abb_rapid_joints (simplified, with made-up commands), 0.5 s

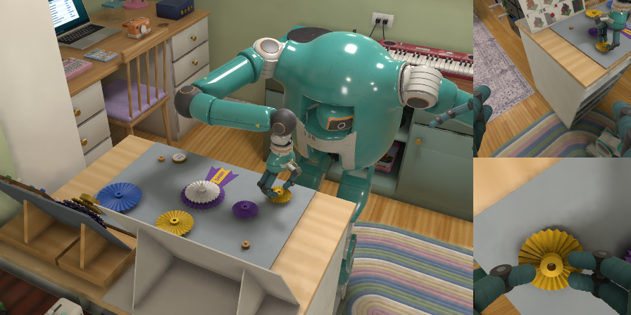R joints 96 45 -66 117 84 -94 120, 396 -44 864, 0 0 -100, 89 -46 0, 30, tips 0 -24 130, 12 23 131, -12 22 131. L joints -14 53 96 141 -53 93 -101, 233 364 1083, 64 -45 -63, -63 -78 -8, 126, tips 0 75 145, 12 -74 147, -12 -74 147. Torso joints 414. Base. Camera 1408 337 1747, -73 -37 -58, -46 89 0
T_ROB_R: MoveAbsJ [96.4,44.9,-66.4,117.4,84.2,-94.4,119.9], v10, fine, tool0;
T_ROB_R: g_MoveTo 29.5;
T_ROB_R: Set_thumb [0.0,-24.1,129.5];
T_ROB_R: Set_index [11.5,22.6,131.1];
T_ROB_R: Set_middle [-11.5,22.4,130.9];
T_ROB_L: MoveAbsJ [-13.7,53.4,95.8,141.4,-53.4,93.5,-101.2], v10, fine, tool0;
T_ROB_L: g_MoveTo 126.1;
T_ROB_L: Set_thumb [0.0,75.2,145.4];
T_ROB_L: Set_index [11.5,-74.1,146.5];
T_ROB_L: Set_middle [-11.5,-74.1,146.5];
Set_torso [414.3];
Set_base [0.0,0.0,0.0];

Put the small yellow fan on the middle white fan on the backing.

T_ROB_R: MoveAbsJ [95.8,44.7,-66.9,117.4,83.3,-93.9,119.8], v20, fine, tool0;
T_ROB_R: g_MoveTo 17.6;
T_ROB_R: Set_thumb [0.0,-19.3,128.6];
T_ROB_R: Set_index [11.5,15.2,130.7];
T_ROB_R: Set_middle [-11.5,15.0,130.5];
Set_base [0.0,-0.1,0.0];
